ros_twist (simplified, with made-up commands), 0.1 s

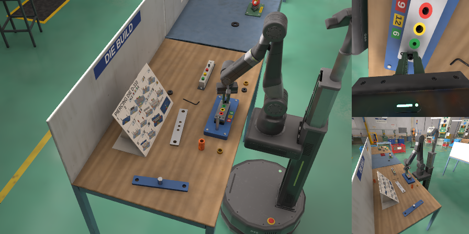R 323 -44 83, 0 0 -100, 93 36 0, 12. Base. Camera 82 1444 1493, 24 -65 -72, -95 -32 -2

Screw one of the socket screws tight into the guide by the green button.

twist: {linear: {x: 0.000, y: 0.000, z: 0.000}, angular: {x: 0.01, y: -0.04, z: -2.11}}
gripper: {position: 0.000}
cmd_vel: {linear: {x: 0.000, y: 0.000}, angular: {z: 0.00}}
